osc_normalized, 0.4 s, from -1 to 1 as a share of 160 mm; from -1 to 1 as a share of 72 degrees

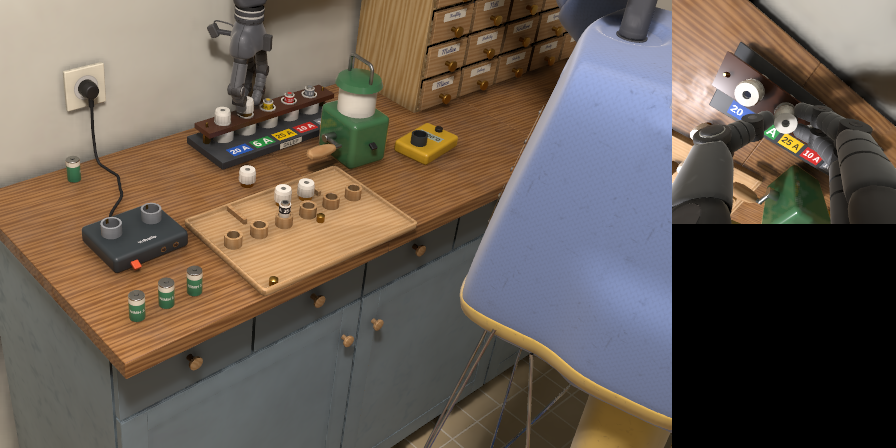R 814 -107 957, 0 1 -100, 30 -95 -1, 25, tips 0 -25 177, 15 23 178, -15 24 178. Camera -201 1221 1817, 41 -71 -57, -83 -55 9

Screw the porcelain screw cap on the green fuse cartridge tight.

[0.005, -0.002, -0.003, 0.002, 0.008, -0.601, 0.89, 0.000, 0.064, -0.027, 0.000, -0.057, -0.020, 0.000, -0.055, -0.017]
